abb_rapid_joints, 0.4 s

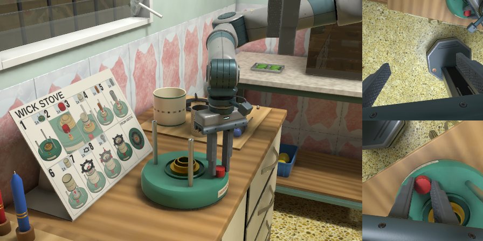R joints 75 12 -96 100 74 -84 -31, 520 37 928, 0 0 -100, 86 51 0, 31. L joints 122 55 -88 123 -59 103 -108, 435 274 1318, 0 0 -100, 0 -100 0, 128. Torso joints 827. Base. Camera 563 993 1455, 6 -92 -38, -100 -6 0
T_ROB_R: MoveAbsJ [75.4,12.2,-95.6,100.2,74.1,-84.2,-31.4], vmax, fine, tool0;
T_ROB_R: g_MoveTo 31.0;
T_ROB_L: MoveAbsJ [121.8,54.9,-87.9,122.6,-59.0,103.1,-108.3], vmax, fine, tool0;
T_ROB_L: g_MoveTo 128.0;
Set_torso [826.5];
Set_base [0.0,0.0,0.0];

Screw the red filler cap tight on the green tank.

T_ROB_R: MoveAbsJ [70.5,12.3,-89.3,99.9,70.6,-90.0,30.0], vmax, fine, tool0;
T_ROB_R: g_MoveTo 24.4;
T_ROB_L: MoveAbsJ [121.8,54.9,-87.9,122.5,-58.9,103.2,-108.3], vmax, fine, tool0;
Set_base [-0.1,-0.2,0.0];
